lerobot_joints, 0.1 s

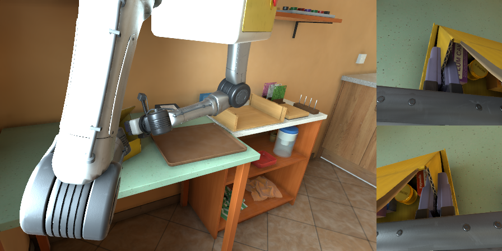R joints -2 17 -61 99 -62 -68 93, 355 -60 105, 91 -11 -39, -15 -99 -6, 2. L joints -7 28 -50 104 -59 -48 90, 373 137 104, 92 -5 -38, -3 -100 6, 2. Torso joints 535. Base. Camera -209 522 485, 42 -80 -42, -87 -49 6
{"right_j1.pos": -1.9, "right_j2.pos": 17.2, "right_j3.pos": -61.4, "right_j4.pos": 98.5, "right_j5.pos": -61.6, "right_j6.pos": -67.5, "right_j7.pos": 92.6, "right_grip.pos": 2, "left_j1.pos": -7.1, "left_j2.pos": 27.8, "left_j3.pos": -50.3, "left_j4.pos": 103.8, "left_j5.pos": -58.7, "left_j6.pos": -47.7, "left_j7.pos": 90.1, "left_grip.pos": 2, "t1.pos": 534.6, "forward.pos": 0.0, "left.pos": 0.0, "turn_left.pos": 0.0}

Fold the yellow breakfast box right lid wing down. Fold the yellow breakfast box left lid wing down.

{"right_j1.pos": -1.9, "right_j2.pos": 17.3, "right_j3.pos": -61.5, "right_j4.pos": 98.4, "right_j5.pos": -61.7, "right_j6.pos": -67.4, "right_j7.pos": 92.9, "right_grip.pos": 0, "left_j1.pos": -7.1, "left_j2.pos": 27.8, "left_j3.pos": -50.3, "left_j4.pos": 103.9, "left_j5.pos": -58.5, "left_j6.pos": -47.7, "left_j7.pos": 90.0, "left_grip.pos": 30, "t1.pos": 534.6, "forward.pos": 0.0, "left.pos": 0.0, "turn_left.pos": 0.0}
